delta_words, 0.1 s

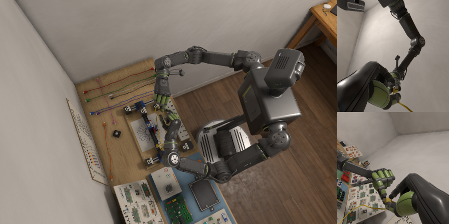R 3 1027 443, -18 66 -73, 19 -71 -68, 1, tips 16 34 125, 16 56 127, 7 44 66, -10 42 58, -21 41 53. L 14 1042 421, -57 12 81, -72 40 -56, 14, tips 15 -26 125, 15 -67 125, 6 -44 75, -10 -40 66, -21 -39 60. Base. Camera 1424, 3 92 38, 100 -3 0

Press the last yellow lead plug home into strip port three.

R right 0 close 1t500509498i502490497m500500500r500500500l500500500 L left 4 away 5 cw 1 tipleft 1 close 1t500500500i500500500m500500500r500500500l500500500 B500500500
